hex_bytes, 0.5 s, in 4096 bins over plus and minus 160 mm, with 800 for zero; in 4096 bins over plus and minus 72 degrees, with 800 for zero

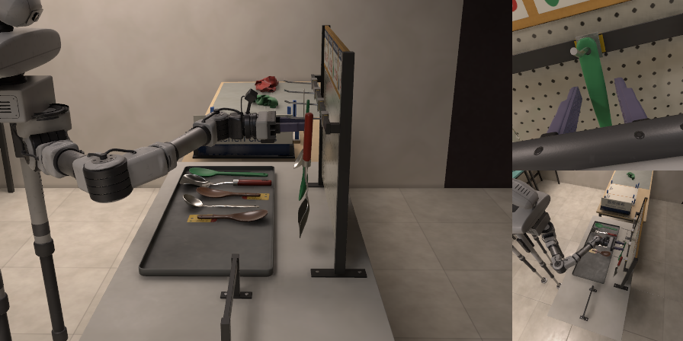R 118 378 1413, 100 -3 -5, -5 -1 -100, 44. Base. Camera 686, 0 34 94, 100 1 0

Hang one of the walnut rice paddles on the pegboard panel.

7C17F55767FD7BD872A2C800800800
